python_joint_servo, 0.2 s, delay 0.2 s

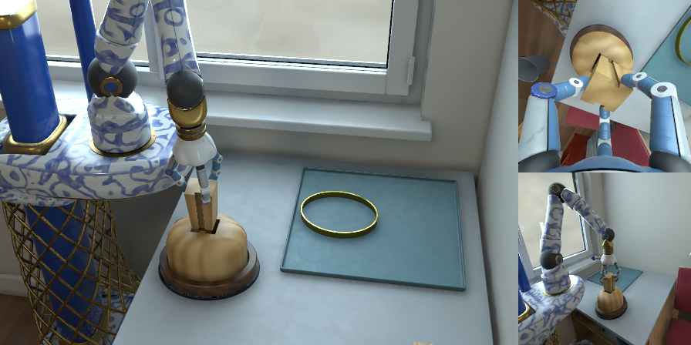R joints -17 17 -63 135 29 44 -67, 299 -176 240, 2 9 -100, 100 -1 2, 54, tips 0 -33 145, 32 17 146, -31 18 146. Torso joints 580. Base. Camera 663 -1321 1112, -16 80 -57, 98 18 -2
arm.servo_j([-0.296, 0.296, -1.097, 2.354, 0.499, 0.771, -1.163])
arm.gripper.move(0.054)
arm.move_thumb(0.000, -0.033, 0.145)
arm.move_index(0.032, 0.017, 0.146)
arm.move_middle(-0.031, 0.018, 0.146)
torso.move(0.580)
base.move(0.000, 0.000, 0.000)

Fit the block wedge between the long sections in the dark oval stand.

arm.servo_j([-0.263, 0.315, -1.068, 2.362, 0.528, 0.754, -1.202])
arm.gripper.move(0.039)
arm.move_thumb(0.000, -0.021, 0.141)
arm.move_index(0.006, 0.008, 0.136)
arm.move_middle(-0.005, 0.010, 0.136)
